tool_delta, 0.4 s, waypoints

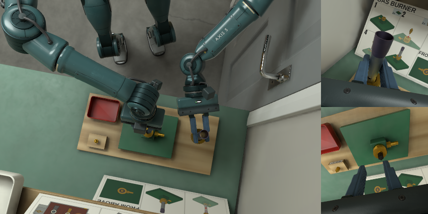R -49 870 69, -6 97 -24, 98 1 -19, 34. L 120 835 36, 13 27 -95, -99 0 -13, 21. Base. Camera 1016, 0 99 15, 100 0 0

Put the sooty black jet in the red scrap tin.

R500514515499500500500 L501500500500500500489 B500500500
